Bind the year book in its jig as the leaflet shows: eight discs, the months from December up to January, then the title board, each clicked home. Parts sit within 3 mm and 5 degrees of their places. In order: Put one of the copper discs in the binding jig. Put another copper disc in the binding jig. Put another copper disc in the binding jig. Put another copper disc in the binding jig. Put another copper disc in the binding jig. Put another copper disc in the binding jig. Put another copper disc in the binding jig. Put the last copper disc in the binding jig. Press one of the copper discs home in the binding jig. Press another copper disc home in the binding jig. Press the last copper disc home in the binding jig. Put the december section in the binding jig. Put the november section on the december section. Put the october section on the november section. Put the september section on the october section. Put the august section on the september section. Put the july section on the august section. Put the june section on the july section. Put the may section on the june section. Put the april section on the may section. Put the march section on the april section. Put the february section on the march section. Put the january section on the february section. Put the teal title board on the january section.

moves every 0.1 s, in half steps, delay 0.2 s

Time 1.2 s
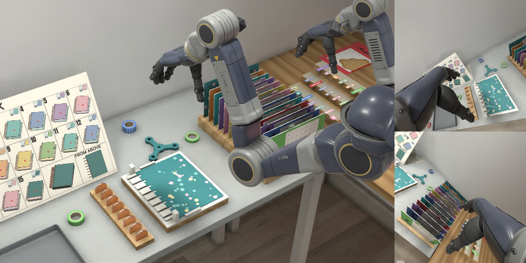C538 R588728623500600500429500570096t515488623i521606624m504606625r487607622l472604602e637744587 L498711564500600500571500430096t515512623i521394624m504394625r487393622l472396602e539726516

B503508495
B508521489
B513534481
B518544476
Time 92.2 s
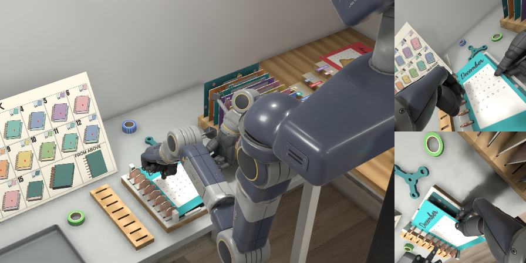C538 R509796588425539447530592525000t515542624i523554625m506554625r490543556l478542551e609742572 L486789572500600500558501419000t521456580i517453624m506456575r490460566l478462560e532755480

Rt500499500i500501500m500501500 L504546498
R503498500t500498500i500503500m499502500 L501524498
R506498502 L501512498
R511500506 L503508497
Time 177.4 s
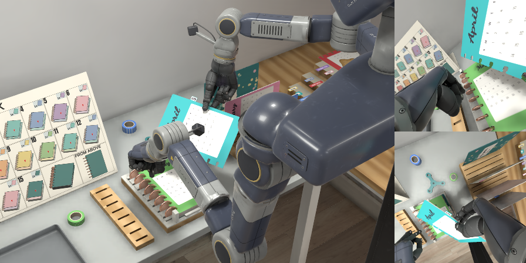C538 R513756598457561434531579553000t515541624i524552625m505552625r490543556l478541551e606698602 L479783566500600500558500419000t521456580i517452625m506456575r490460566l478462560e530755481

R493572455475540518500
R492566462479534516500
R493558477487522513500
R498540490496510507500
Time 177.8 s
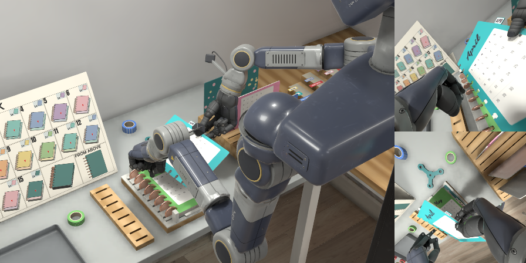C538 R510771589430540441530592526000t515541624i524552625m505552625r490543556l478541551e615715597 L479783566500600500558500419000t521456580i517452625m506456575r490460566l478462560e530755481

R500516497
R501502498500500500500
hold
hold
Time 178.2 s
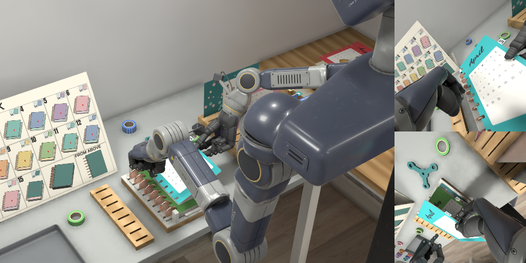C538 R508778587424534445528594520000t515541624i524552625m505552625r490543556l478541551e616719595 L479783566500600500558500419000t521456580i517452625m506456575r490460566l478462560e530755481

R498516499502498501500e490502497
R497534500502496501500e482508493
R500532500
R504520501
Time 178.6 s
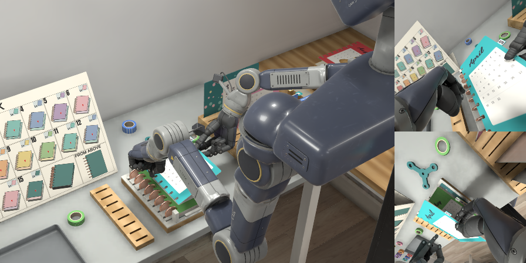C538 R508781587424534444527594521000t515541624i524552625m505552625r490543556l478541551e614720594 L479783566500600500558500419000t521456580i517452625m506456575r490460566l478462560e530755481

R503508503
R500500503
R499498502
R499500502
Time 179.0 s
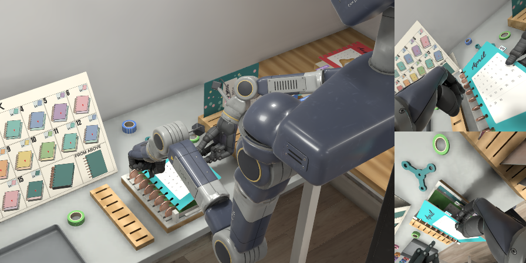C538 R508785588424534444527594521000t515541624i524552625m505552625r490543556l478541551e614721594 L479783566500600500558500419000t521456580i517452625m506456575r490460566l478462560e530755481

R499500502
R499500502 L503500500
R501502498 L510506503
R504504493 L518512510
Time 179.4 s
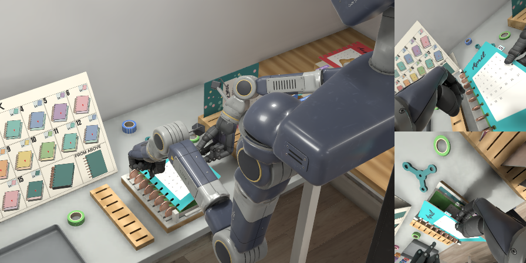C538 R508785589425534444527594521000t515541624i524552625m505552625r490543556l478541551e613721593 L479783566500600500558500419000t521456580i517452625m506456575r490460566l478462560e530755481

R504512493501500498500 L524518515
R503520497504500495500 L527520517
R503524497505500494500 L526518516
R503522500504500495500 L521514512
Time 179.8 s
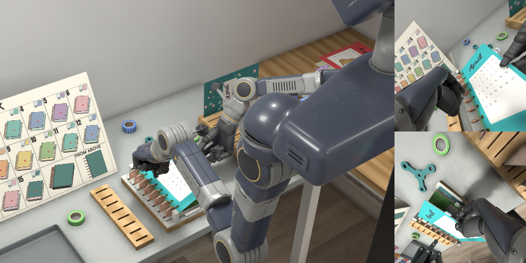C538 R508787588425535444528594522000t515541624i524552625m505552625r490543556l478541551e612722593 L483786569500600500558500419000t521456580i517452625m506456575r490460566l478462560e531755480

R503514500503500497500 L511508506
hold
R501498498 L503498500
hold
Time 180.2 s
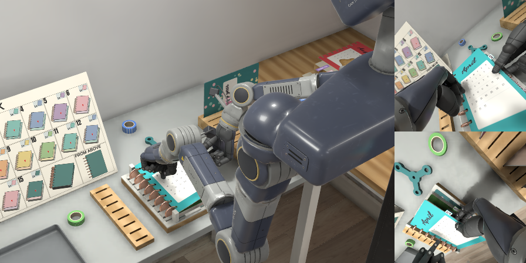C538 R508792588426539445531592524000t515541624i524552625m505553625r490543556l478541551e611723592 L486789572500600500558500419000t521456580i517452625m506456575r490460566l478462560e532755480

hold
hold
Rt500509497i499496499m500495498 L501512498
Rt501500500i500499500m500499500 L503522500
Rt500498500i500501500m500501500 L504524498
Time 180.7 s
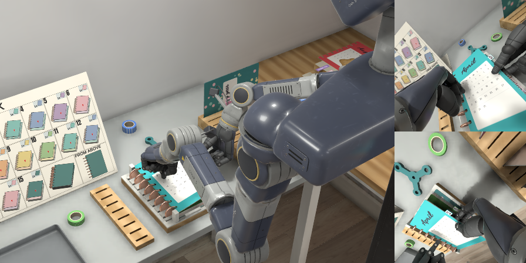C538 R508792588426539445531592524000t515541624i524553625m505553626r490543556l478541551e611723592 L486789572500600500558500419000t521456580i517452625m506456575r490460566l478462560e532755480

Ri500501500m500502500 L503518500
R504498501i500501499m500501499 L501512498i500502500
R511498506 L500508497
R518498512 L501510496i500499500
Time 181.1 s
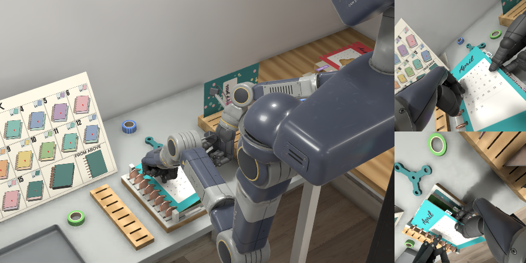C538 R508792588426539445531592524002t515539624i525555626m505556626r490543556l478541551e611723592 L486793572500600500558500419000t521456580i518453624m506456575r490460566l478462560e532755480

R524492515501496498500i499498499m500498499 L501512496
R523460516505484494500e504468521 L502512494
R517428514513472487500m500500499r500499502l500499501e488440534 L503510497
R517418517518464484500i500501501r500499504l500499504e479430532
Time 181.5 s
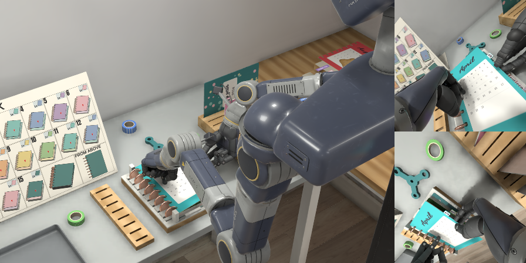C538 R513790591428540443531591525001t515539624i524555624m505555626r490543556l478541551e614720594 L486795572500600500558500419000t521456580i518455623m506456575r490460566l478462560e532756479

R519420518521460484500t500499500m501502500l501498506e474432525 L503502497i499494502
R524426522528456484500t500499501r500499506e477430522 L503492497i498494502
R528434526533454485500l500500502e482430519 L501476496i499496501
R530436527535454485500r500499505l500500502 L494454495
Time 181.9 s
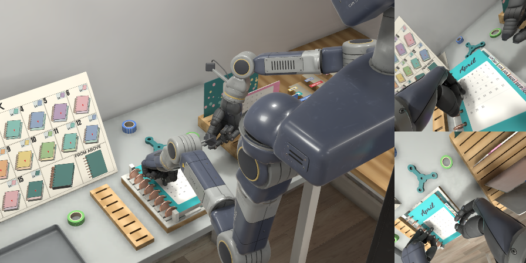C538 R518773595451557434531582548002t515538624i524556625m506556625r490542560l478540555e610704601 L487795572500600500558500419000t521456580i518454624m506456575r490460566l478462560e532756479

R531440525535452485500i500501500r500500502 L486442489i500501500
R534448528534452487500r500500502l501499502 L469450475i500502500
R539458532536452488500l500500502 L455468463
R548470539539456496500l500500501e538454510 L469486475i500501500
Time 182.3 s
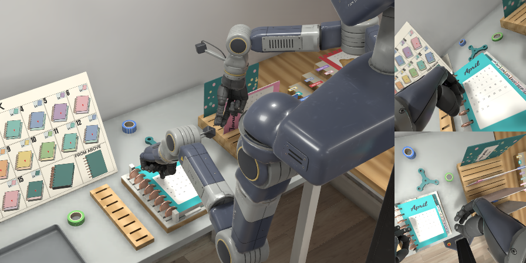C538 R526761602483578440517562577003t515538625i524556625m506557625r490540565l478539558e608690604 L484785570500600500558500419000t521456580i517451625m506456575r490460566l478462560e531755481

R557480544541458507500e565462512
R565492550541456513500e585472510 L501498498
R570502554541456513500
R570506554540458512500
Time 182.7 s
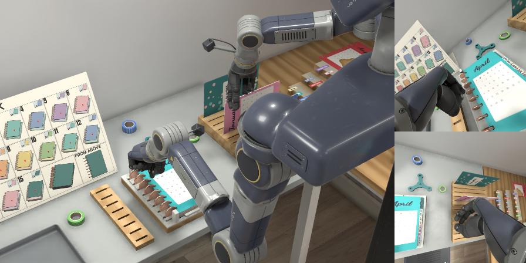C538 R537755613500594465487535593004t515538625i524557625m506557625r490541566l478539559e622681606 L478783566501600500558500419000t521456580i517453624m506456575r490460566l478462560e531755480

R568506553540458512500e600498488
R568510550540458512500e599502480
R561514545537462512500e591510476
R544528531522476508500
